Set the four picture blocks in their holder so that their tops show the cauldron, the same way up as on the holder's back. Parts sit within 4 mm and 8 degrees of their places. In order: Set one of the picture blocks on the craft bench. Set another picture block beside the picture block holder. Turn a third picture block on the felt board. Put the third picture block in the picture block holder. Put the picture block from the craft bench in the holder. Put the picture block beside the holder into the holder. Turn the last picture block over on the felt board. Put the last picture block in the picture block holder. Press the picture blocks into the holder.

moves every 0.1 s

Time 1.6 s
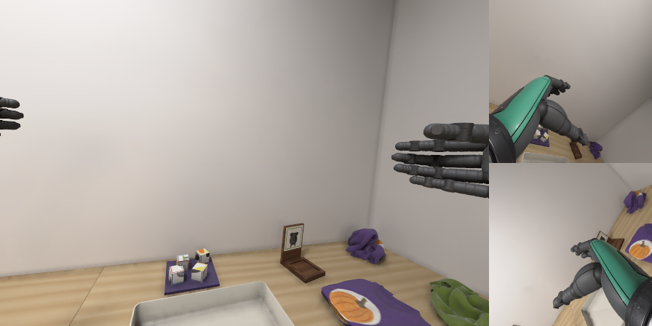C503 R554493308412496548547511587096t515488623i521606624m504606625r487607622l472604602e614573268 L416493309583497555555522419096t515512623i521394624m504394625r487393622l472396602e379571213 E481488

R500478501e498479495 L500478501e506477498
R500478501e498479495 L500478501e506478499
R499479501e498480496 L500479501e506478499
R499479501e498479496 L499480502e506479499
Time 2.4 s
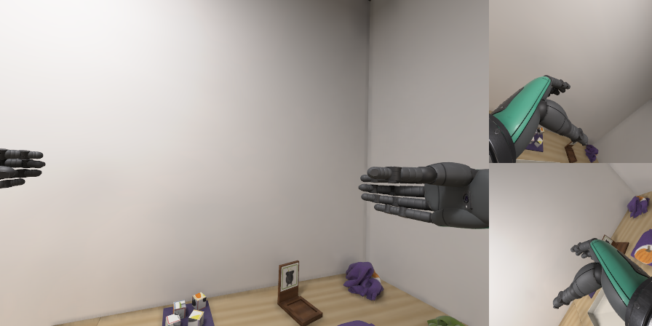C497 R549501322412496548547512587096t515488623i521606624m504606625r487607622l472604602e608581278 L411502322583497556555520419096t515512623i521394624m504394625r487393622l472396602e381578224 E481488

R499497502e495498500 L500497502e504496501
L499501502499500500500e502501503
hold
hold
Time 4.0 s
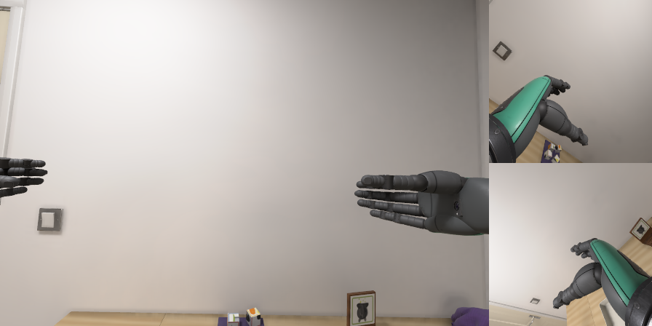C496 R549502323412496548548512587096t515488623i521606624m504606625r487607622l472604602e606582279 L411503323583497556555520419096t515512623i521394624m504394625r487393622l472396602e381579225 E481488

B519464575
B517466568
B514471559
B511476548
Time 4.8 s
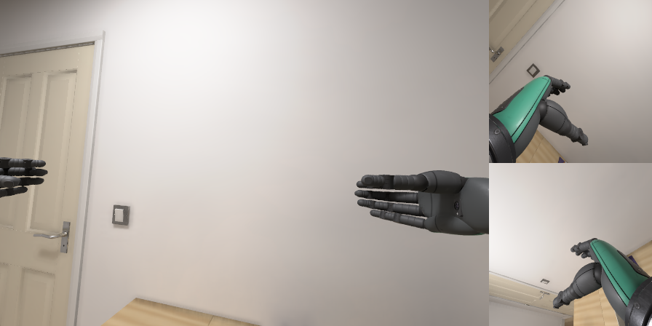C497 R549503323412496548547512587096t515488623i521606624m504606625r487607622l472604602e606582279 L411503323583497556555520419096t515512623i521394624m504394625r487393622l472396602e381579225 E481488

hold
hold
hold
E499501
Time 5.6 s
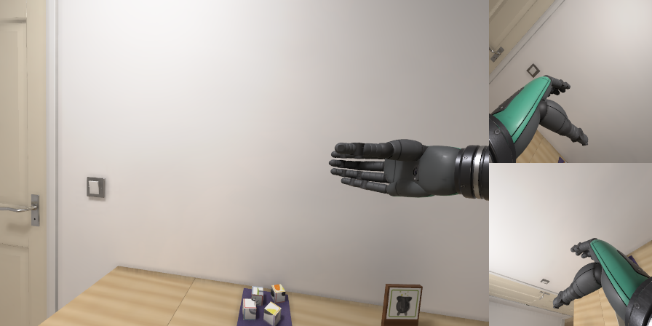C507 R536498327407496537536512592096t515488623i521606624m504606625r487607622l472604602e599577291 L399499310575497566565520427096t515512623i521394624m504394625r487393622l472396602e382574209 E474499

E413625
E415622
E429601
E454566
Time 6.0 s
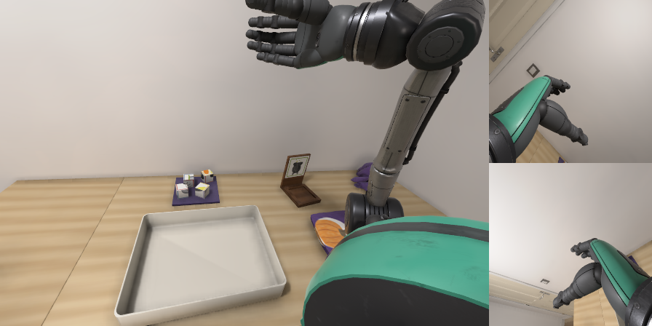C532 R499486335400496504504512599096t515488623i521606624m504606625r487607622l472604602e570566321 L375487274550497587585520452096t515512623i521394624m504394625r487393622l472396602e392563173 E455526

hold
hold
hold
hold
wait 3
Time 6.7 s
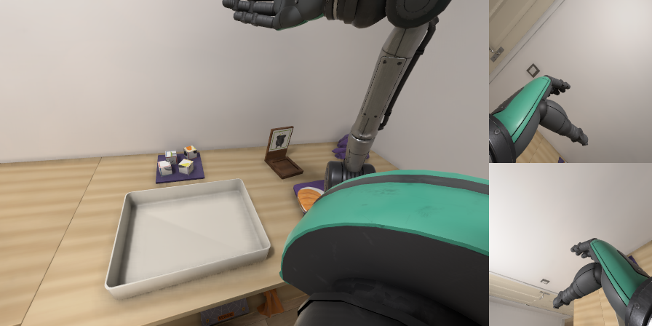C536 R492484335400496499498512599096t515488623i521606624m504606625r487607622l472604602e565564325 L372485268545497589588520457096t515512623i521394624m504394625r487393622l472396602e395561168 E452531

Ri499500500m500495500r500499500
Ri497500500m500471496r500482501l500495503
Ri495500500m501447477r501452490l503467506
Ri495500500m502448460r502438461l507440489
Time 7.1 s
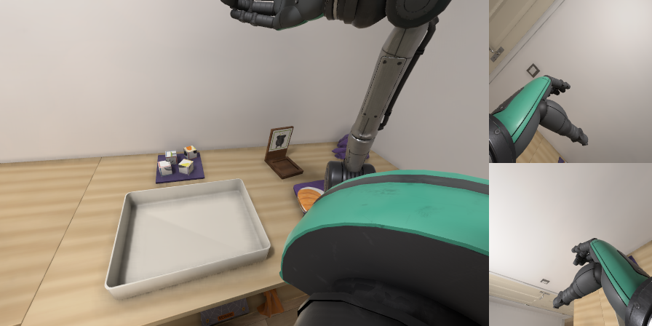C536 R492484335400496499498512599081t515488623i517605624m505563612r488571618l474582609e565564325 L372485268545497589588520457096t515512623i521394624m504394625r487393622l472396602e395561168 E452531

Rm502469456r502457449l507443460
Rm501489472r501483462l502471455
Rr501498481
Rm500499496l500501489
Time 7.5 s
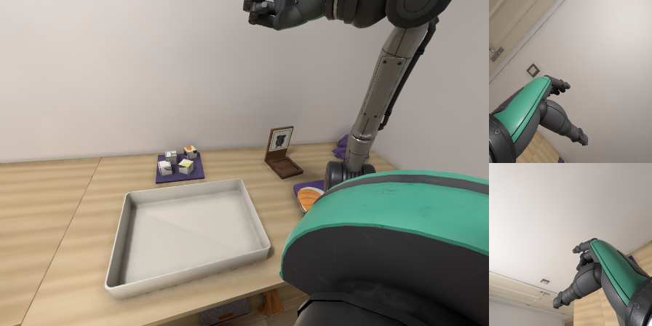C536 R492484335400496499499512599072t515488623i515605624m506543576r490540569l478539563e565564325 L372485268545497589588520457096t515512623i521394624m504394625r487393622l472396602e395561168 E452531

Rr500500495l501500495
Rm500500499
Rr500500499
hold
R499501503501501500500t500505502i500490502
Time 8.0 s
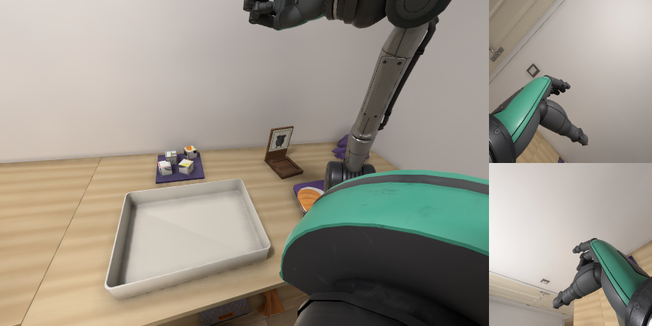C536 R492484335400496499499512599071t515488623i515605624m506543574r490540566l479539559e565564325 L372485268545497589588520457096t515512623i521394624m504394625r487393622l472396602e395561168 E452531

R498503510502502500500t500510502i500484502
R495506521504503499500t500511501i500484501
R491511535507505498500t500512500i500489500
R487522545509508496500t500510500i500489500
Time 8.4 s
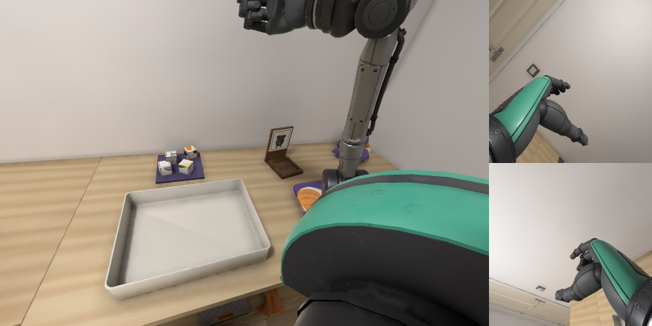C536 R491487344400498503503506600050t515500625i515587625m506543574r490540566l479539559e564568324 L372485268545497589588520457096t515512623i521394624m504394625r487393622l472396602e395561168 E452531

R482536551511511494500t500511500i500495500
R478550549511512492500t500511500i500496500
R477559543511513490500t500502500i500497500
R479564533509513488500t500504499i501491499m500500498r500500498l500500499e506529473
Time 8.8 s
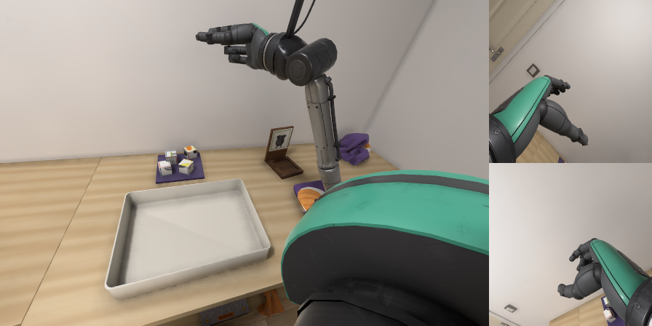C536 R482509366403509521520488597035t515511625i515580626m506543574r490540566l479539559e563580316 L372485268545497589588520457096t515512623i521394624m504394625r487393622l472396602e395561168 E452531

R481565524507513486500t500501500i500499500m500501500r500501500l501500500e508522475
R484564517505513485500t500503500i500498500r500501500l501500500e506517479
R488560512502514485500i500504500m500500501r500500501l500500501e503513484
R489558513499514484500i500502500e499508491
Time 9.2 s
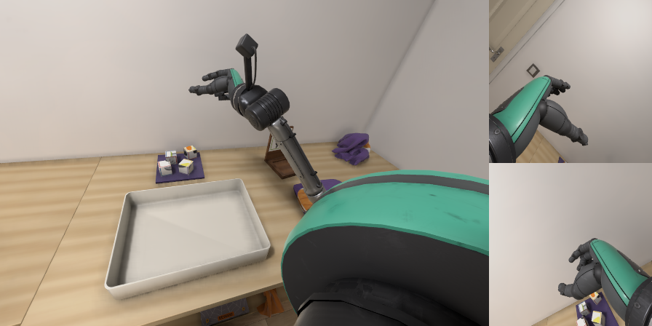C536 R476535373412527539534478592032t515514625i515578625m506544574r490540566l479539560e565588307 L373485268545497589588520457096t515512623i521394624m504394625r487393622l472396602e395561168 E452531

R487554521497514484500e493502502
R485554529494514484500e484498511
R483553535492515484500e475497516
R482552537490516485500e466497517
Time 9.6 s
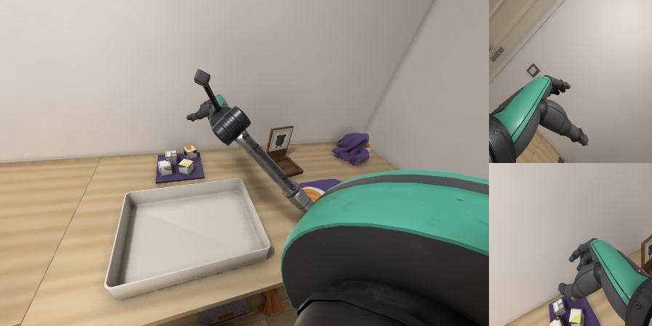C536 R471558386430549551546477586033t515514625i515579625m506544574r490540566l478539560e560588310 L373485268545497589588520457096t515512623i521394624m504394625r487393622l472396602e395561168 E452531

R481552538487516486500e458497516
R481552538485517489500e452497514
R481551538483517491500
R483552537482517493500
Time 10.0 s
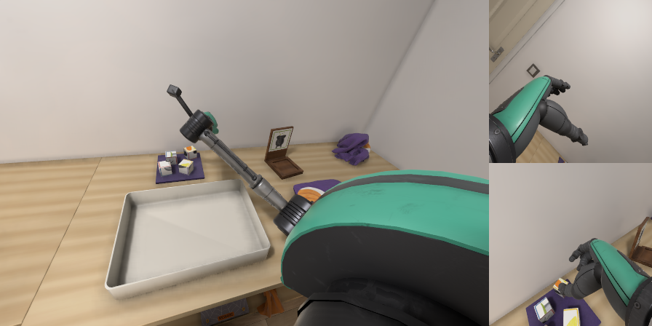C536 R464581401451570552562487577032t515514625i515579625m506543574r490540566l478539560e541587316 L372485268545497589588520457096t515512623i521394624m504394625r487393622l472396602e395561168 E452531

R484551534483516495500
R487547529485514497500
R490539521488511499500
R494530514492508500500
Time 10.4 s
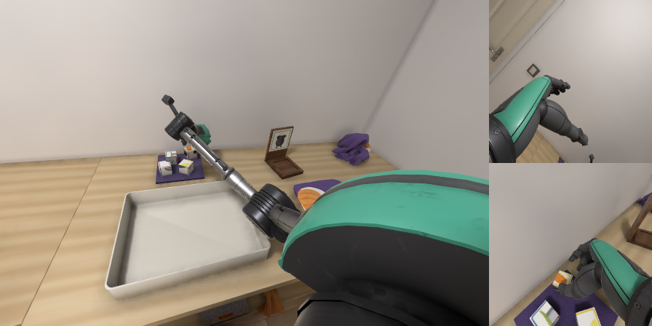C536 R460599411463581545575498566032t515514625i515579625m506543574r490540566l478539560e522583318 L372486268545497589588520457096t515512623i521394624m504394625r487393622l472396602e395561168 E452531

R497521507496504501500
R499512503498502501500
hold
hold
